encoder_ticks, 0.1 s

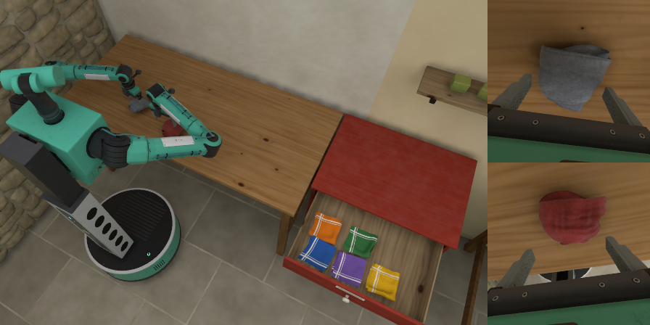R joints 58 39 -69 121 69 -102 75, 458 -142 920, -1 0 -100, 1 -100 0, 108. L joints 64 35 -81 104 68 -89 56, 537 130 858, 0 0 -100, -20 -98 0, 108. Torso joints 666. Base. Camera -362 -1086 2385, 45 27 -85, 46 -89 -4
2708,2495,1259,3430,2830,891,2903,108,2775,2451,1130,3237,2823,1036,2684,108,666,0,0,2048

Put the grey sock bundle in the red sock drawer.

2708,2495,1259,3430,2830,891,2903,108,2756,2446,1121,3218,2801,1057,2674,108,667,0,0,2048
